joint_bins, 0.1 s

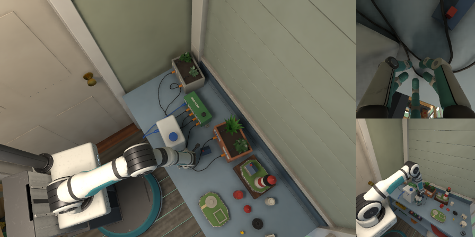R joints -1 62 97 24 24 92, 564 55 37, -4 17 -99, -39 -91 -14, 35, tips 0 -26 146, 24 -8 147, 15 21 147, -15 21 147, -24 -8 147. Torso joints 874. Base. Camera 507 -165 1474, 7 32 -95, 95 -32 -4

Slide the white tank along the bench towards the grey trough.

126 128 129 129 127 128 56 128 128 128 128 128 128 128 128 128 128 128 128 128 128 128 128 128 128 128
